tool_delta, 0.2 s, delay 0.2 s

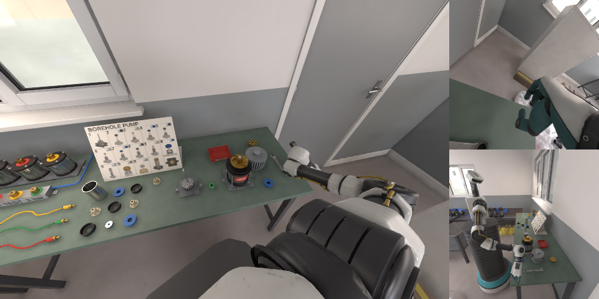R 439 682 463, 5 100 0, 100 -5 3, 12, tips 17 28 107, 17 66 108, 7 44 74, -10 40 66, -21 39 59. Base. Head -35 45. Camera 716, 0 71 70, 100 0 0

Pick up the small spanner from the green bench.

R499500499500500500499t500500500i500500500m500500500r500500500l500500499 B500492530
